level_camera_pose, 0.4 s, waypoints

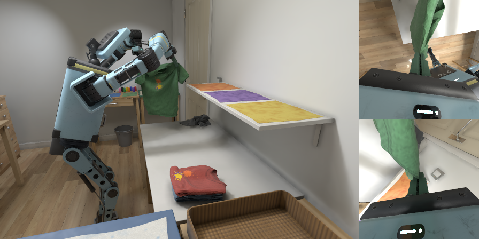R -21 100 1479, 47 83 30, 13 -40 91, 2. L -282 103 1529, 13 98 -12, -15 -10 -98, 2. Base. Camera 598, 0 33 95, 100 1 0
R495525620547583530513460591002 L429526632513598488485490402002 B500500500

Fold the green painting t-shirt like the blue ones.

R495525630546582533497464593000 L428526631516597483502483402004
